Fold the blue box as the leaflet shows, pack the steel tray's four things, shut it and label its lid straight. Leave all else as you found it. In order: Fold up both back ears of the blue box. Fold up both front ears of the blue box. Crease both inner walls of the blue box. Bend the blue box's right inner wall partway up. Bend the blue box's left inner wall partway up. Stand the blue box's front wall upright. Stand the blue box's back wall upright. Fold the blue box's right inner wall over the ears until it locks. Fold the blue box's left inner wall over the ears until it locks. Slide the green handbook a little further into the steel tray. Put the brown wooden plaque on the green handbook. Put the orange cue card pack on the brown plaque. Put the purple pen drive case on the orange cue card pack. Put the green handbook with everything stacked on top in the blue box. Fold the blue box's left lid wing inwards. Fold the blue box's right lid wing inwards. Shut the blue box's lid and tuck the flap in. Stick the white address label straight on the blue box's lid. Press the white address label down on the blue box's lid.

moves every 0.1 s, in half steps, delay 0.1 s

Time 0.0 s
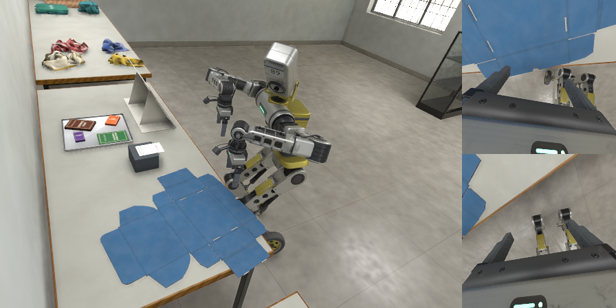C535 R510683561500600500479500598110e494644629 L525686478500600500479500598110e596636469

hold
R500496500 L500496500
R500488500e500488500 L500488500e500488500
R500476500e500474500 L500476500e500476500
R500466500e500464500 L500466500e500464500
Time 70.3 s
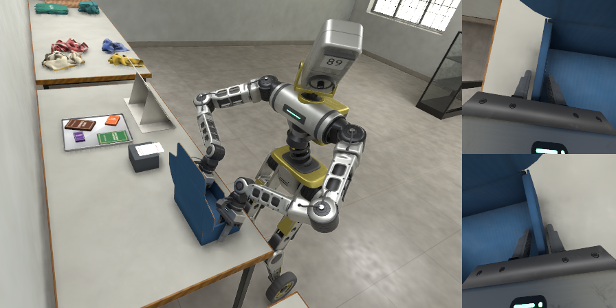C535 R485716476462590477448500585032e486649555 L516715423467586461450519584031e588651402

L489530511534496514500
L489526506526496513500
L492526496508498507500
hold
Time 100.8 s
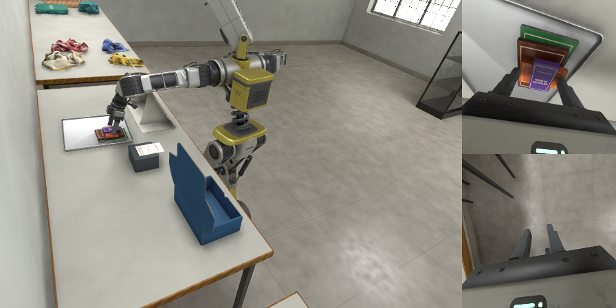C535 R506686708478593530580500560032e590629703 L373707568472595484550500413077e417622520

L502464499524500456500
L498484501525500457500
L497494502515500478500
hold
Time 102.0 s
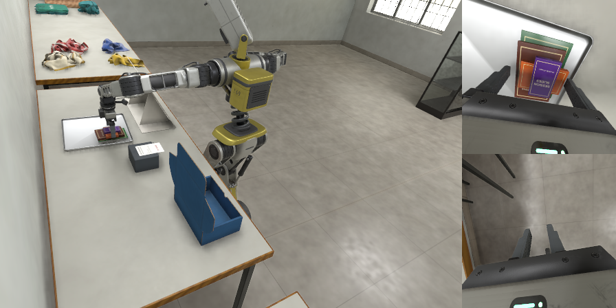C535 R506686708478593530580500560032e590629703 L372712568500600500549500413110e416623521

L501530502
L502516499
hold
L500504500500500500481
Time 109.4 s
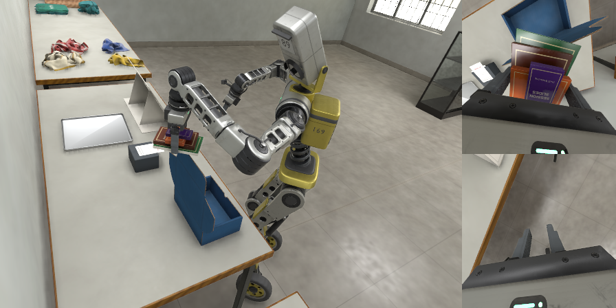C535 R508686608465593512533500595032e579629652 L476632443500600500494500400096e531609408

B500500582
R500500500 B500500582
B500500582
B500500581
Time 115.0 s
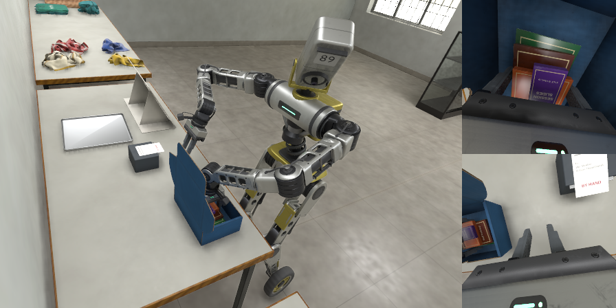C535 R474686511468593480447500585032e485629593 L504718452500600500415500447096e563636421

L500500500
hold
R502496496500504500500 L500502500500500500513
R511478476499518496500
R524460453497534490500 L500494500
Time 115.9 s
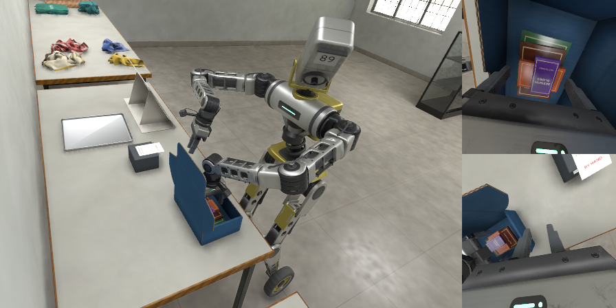C535 R481673496473596490484506599032e478628571 L504702452499600500415499448109e565628417

R528450442496544488500 L525422447502526503500
R530450441497544487500e497468418 L538446416504542505479
R530450441497546487500e501446423 L546458400505550506500
R530450441497546490500 L548460399506550508478
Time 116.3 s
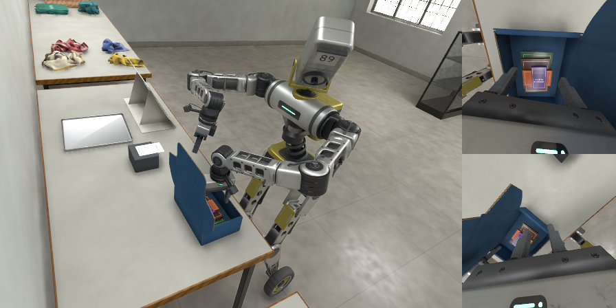C535 R487663485479598496515507599035e477624557 L510689439496600502405497468084e574621409

R528450442497546490500e514432433 L546458403506550508500e586482457
R528448442496544488500e519424440 L544458401503552508478e581480467
R528446442496546488500e523444439 L546460400503552508500
R530450441497546487500e525458442 L543460400506550508478
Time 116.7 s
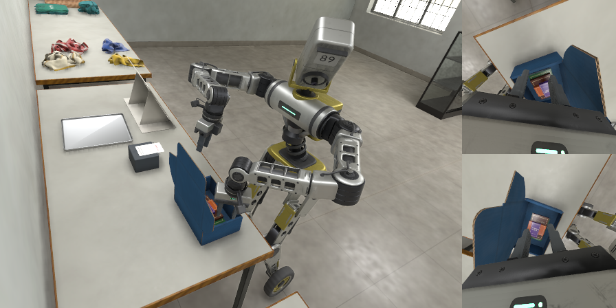C535 R493652472486599500548507587035e480610542 L520680417492599508401491506040e593618399

R529450439496546488500e528466442 L524464402511550511500
R525452442496544488500e530466448 L501468408517548515482
R515460448497536490500e531468455 L471482431521536517500
R503468452497528492500 L445494457526524517500
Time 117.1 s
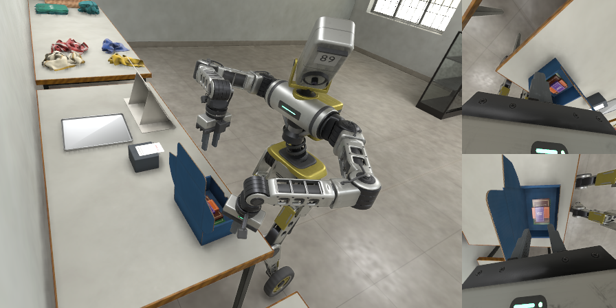C535 R499640458496600501577502564035e488600527 L523672395486596525411477540000e600618398

R497476457498524494500 L436500471527518515500
R484486464498516497500 L440502486521512514500
R474494470 L446502499517508512500
R468498472498504501500 L450500504515508509500
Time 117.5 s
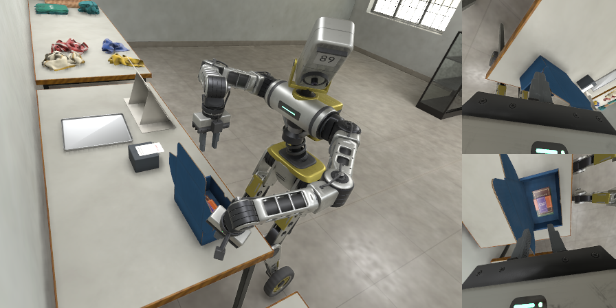C535 R497637450500600500584500554035e492598521 L511672391481589542418462543000e587622402

R460502468 L450500530511506507500
R449504461 L454502567505502503500
R460504468 L468500563
R480502485 L488498530
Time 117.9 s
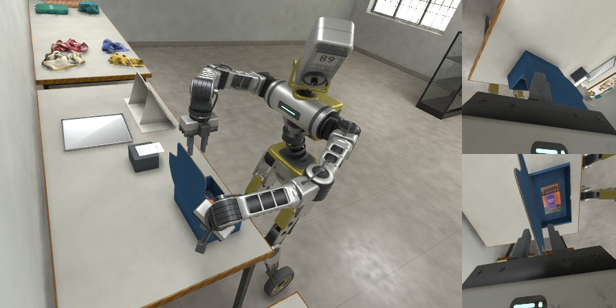C535 R488637443500600500585501553035e497599514 L501672401479585549422456543000e576624407

hold
R500500500498500501500
L499500498
hold
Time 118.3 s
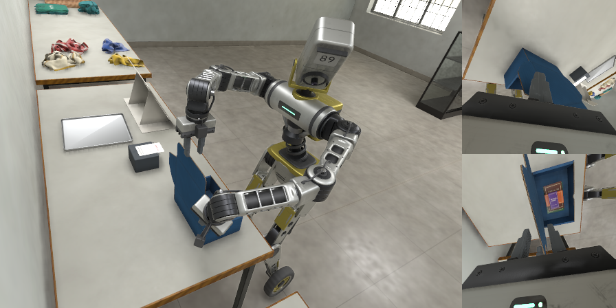C535 R487637442499600499585501553035e499599511 L500672403479585548421456543000e577624407

hold
hold
R500498500
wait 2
R498504501
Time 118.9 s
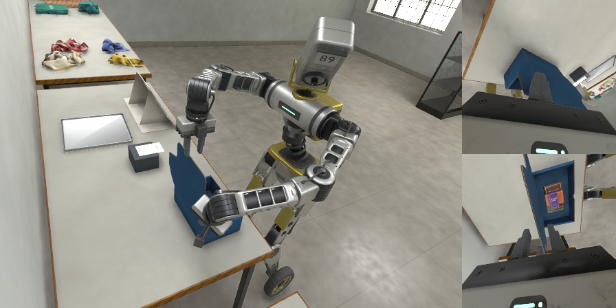C535 R486637442499600499585501553035e499599511 L500672403479585548421456543000e577624407

R495526504 L504500502
R489552506502500499497 L508500504
R485564507503500498500 L505502503
R485564507503500498494
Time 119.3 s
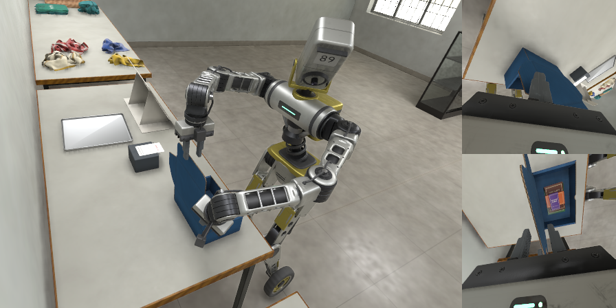C535 R485642442499600500585501553033e497602513 L501672403479585548421456543000e578624406

R491564507 L501500502
R495560509499500498495
R497536505
R498512501500500500478
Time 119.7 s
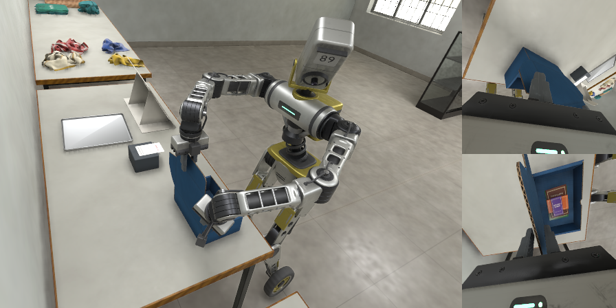C535 R483656444501600501585499553022e493609515 L501672404479585548421456543000e579624406

hold
hold
R501500502500500503500
R505500503498500504500
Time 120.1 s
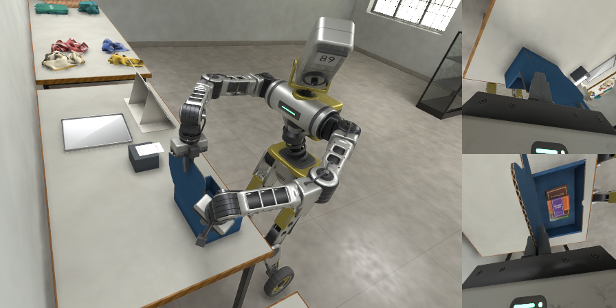C535 R483658444501600500585499553002e493610515 L501672404479585548421456543000e579624406

R504506502
R500512500 L503500500498500501500
R500514500 L516502508496498508500
L535502518496496514500
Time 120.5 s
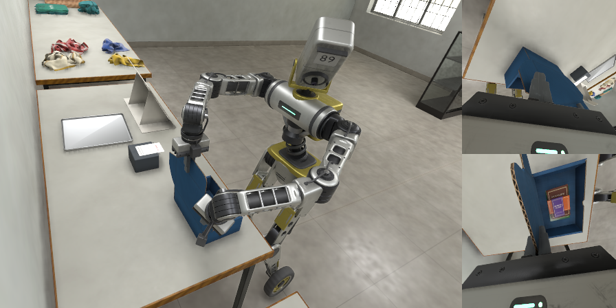C535 R484658445499600499585501553002e492609517 L501672404478585548422455543000e580624406

L541502526490494520500
L538502531484492525500
L534504537481490528500
L526504543474488528500e584490487
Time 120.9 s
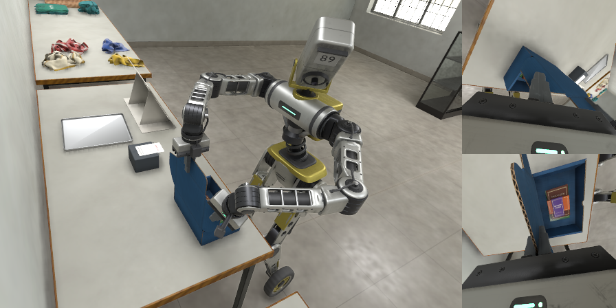C535 R484658445499600499585501553002e492609517 L509672409463584539427448544000e600625398

L514502550470488526500e556484494
L500502558467490523500
L486504560465490517500
L468502556466490512500
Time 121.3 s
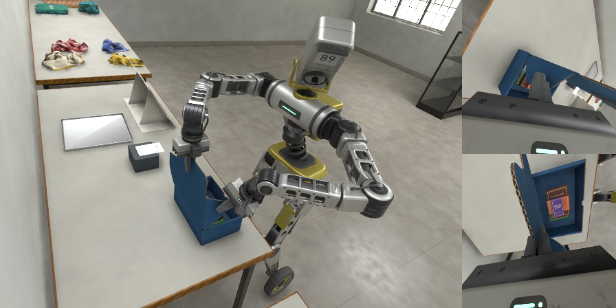C535 R484658445499600499585501553002e492609517 L512673419444581516433444550000e614623396

L456500547466488509500
L448500531468488508500
L444500516470490504500
L447498504474492500500
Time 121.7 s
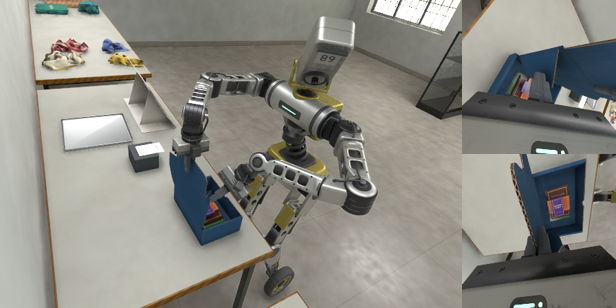C535 R484658445499600499585502553002e492609517 L503673429438577488432454557000e596623399

L456498499482494499500
L475498497
hold
hold
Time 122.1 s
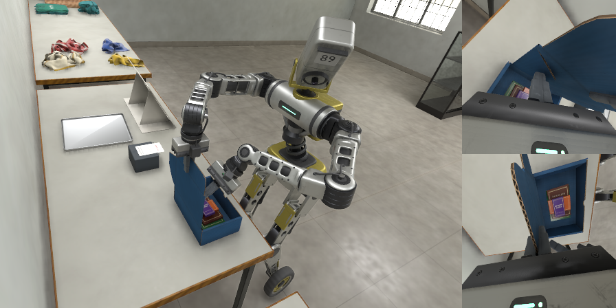C535 R483658445498600499585502552002e492609517 L497672429439576477429461559000e590623401

hold
hold
R503506500 L537502499521510501500
R503502500502498499528 L583502496543516499500
R503500500502498499500 L606500480546514494500
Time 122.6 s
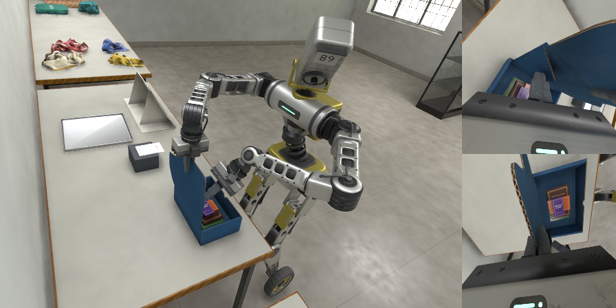C535 R483658445499600499585502552002e492609517 L503673429438578488432455558000e594623399

R501492502 L598490476540510486510
R497456505 L565456476525494470500
R494418512498498501500 L531420478510480454510e467440503
R486406524496494501500 L510402484501472443500
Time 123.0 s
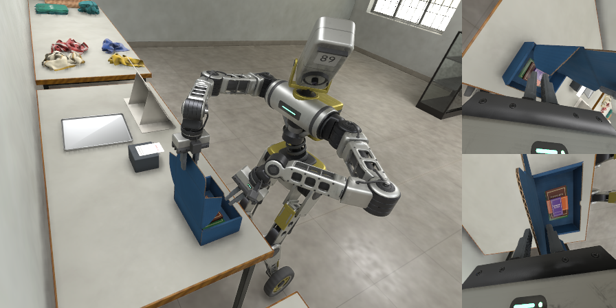C535 R483651445499600499585501553030e492607517 L520666424451587508425453546020e617620396

R476418534494488499500 L500396490500466442509
R457456549488474497497 L481402502501458446500
R441494564481462495500 L463416514500452454504
R433514573479456493493 L438440534501444469500
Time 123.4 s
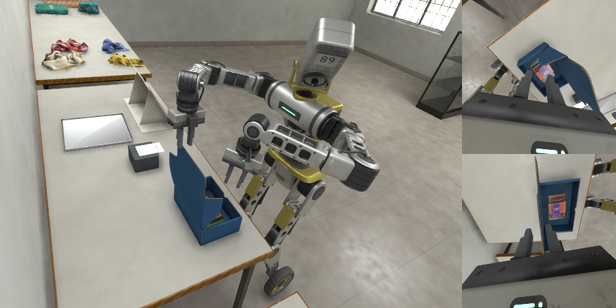C535 R476638454500600492576505565027e489601525 L519645423488599501403488521033e596604400

R435516572479456493486 L420464548500440484500
R436518568478454495500 L411482552501440494500
R437524565476452496495 L407490556500440500503
R445544553476448496500 L405494557498440501500
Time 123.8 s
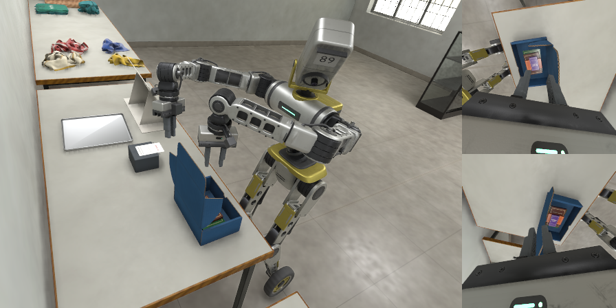C535 R460642471512596475546517587006e478610550 L498638435500600500404500471036e568596419

R460566537473446495494 L411496552500446503500
R482584509472450497500 L445498531500468503500
R499594488473454498500 L481500508500488503500
R511598476476456499500 L498500497
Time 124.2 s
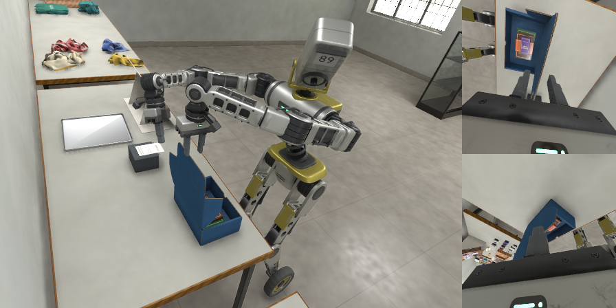C535 R455657476525590464517532593000e477619556 L486637443500600499415499447036e557596432

R513590474479460499500
R506556485487476500500
R503518495
R502500499498500501500
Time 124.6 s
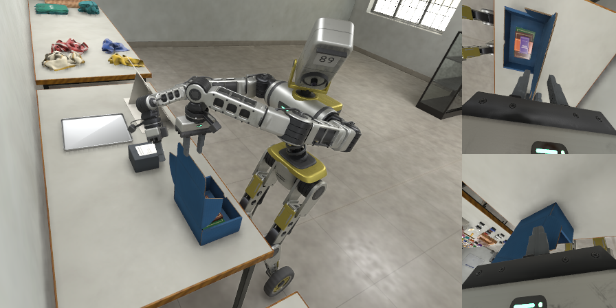C535 R457672471534585460496544590000e478630553 L486637442499600499415498447036e557596432

hold
hold
hold
hold
R507500505 L501528494
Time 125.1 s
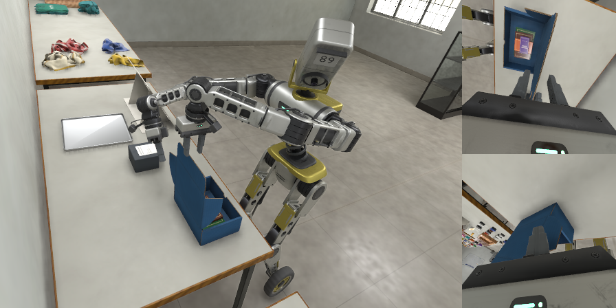C535 R457672471534585460496544590000e478630554 L486637442498600499415498447036e557596431

R513500510 L504554489499502498495
L506566488e507522477
L504564489500500500496
L504564489
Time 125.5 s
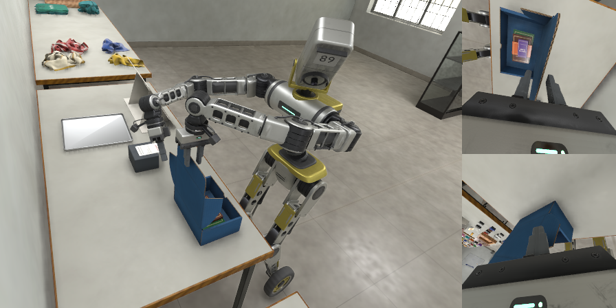C535 R458672473534585459496544590000e478630556 L487648440499600499415499448027e558600428

L504560489502500499495
L503536495
L502510499500500500478
hold
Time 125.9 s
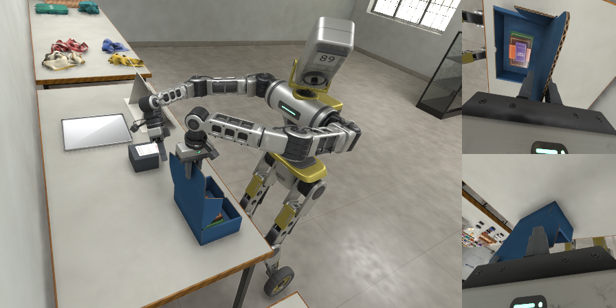C535 R458672473534585460496544590000e478630556 L488658439499600499415499448002e559605425

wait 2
L500500500
L500506500
R504500502498502501500 L500512500
R521502514493504508500
R539504527488506514500
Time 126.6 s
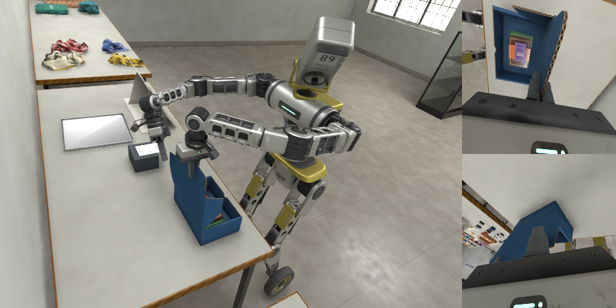C535 R459672473533585459496545589000e478630557 L488658439499600499415499448002e559605425

R549504527483510524500
R553502519480512533500
R556504507484512538500
R555502492490510539500
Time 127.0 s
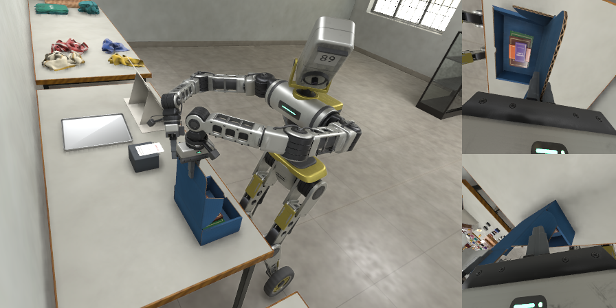C535 R468672478514584447493554584000e479632576 L488658439499600499415499448002e559605425

R553504476495510539500 L497512500
R550502463500510538500
R539502449504512538500e484500428
R524500440506512536500e487504406
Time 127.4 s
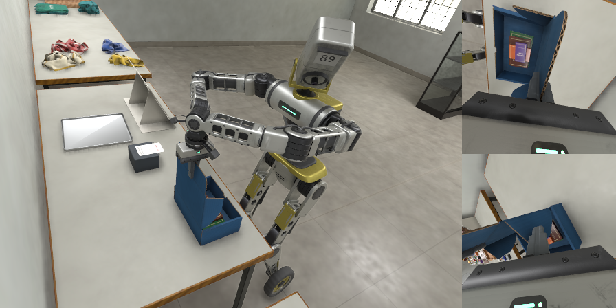C535 R481672473481580443482554582000e479632572 L488658439499600499415499448002e559605425

R507500438509512534500e492502399
R494500441511510530500
R483498450511508524500
R477498462511506517500
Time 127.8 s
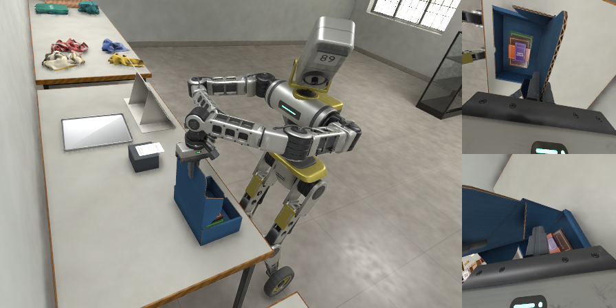C535 R482672462460577450478545587000e478632557 L487658438499600499415499448002e559605425

R483498478505504509500
R493500488
hold
R499500498499498498500
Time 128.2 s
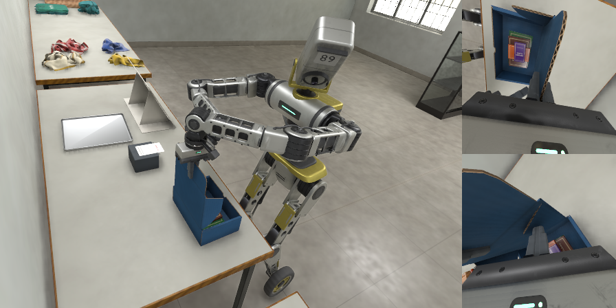C535 R479672458452576455478539589000e479631549 L487658438498600499416498446002e559605425

R515502529491492482500 L504506505
R531502565483486465500 L502500503502504499520
R531502590485486461500
R523504594493484462530 L500494503
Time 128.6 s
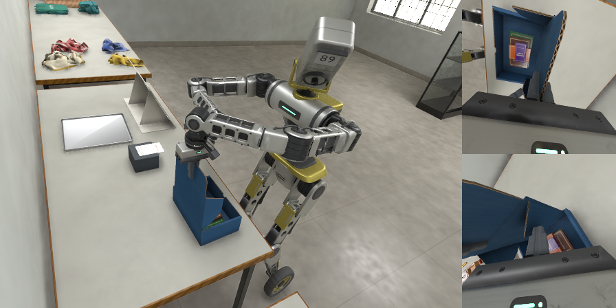C535 R483672464465578448479548585000e478632561 L487658438499600499415499447007e559605425

R508520585509478470500 L494464512500500500500
R492536577524470479540 L490438523
R481548566533462484540 L494454518
R477554554540458489540
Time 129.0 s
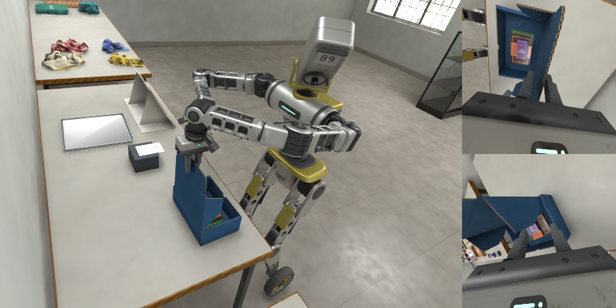C535 R485677483492586449476548585049e481630583 L486651441499600499415498447022e558602427

R476558550542456492540 L499500498
R476554547539458492500
R485532530523474494500
R496510511
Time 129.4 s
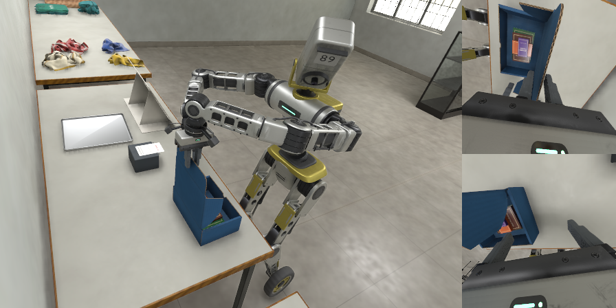C535 R479689495512597479450524583110e480630578 L486649442499600499415499447022e557601428

hold
hold
R498536481501498502500 L496496495498498501500
R497568467501496502500 L494492489498496501490
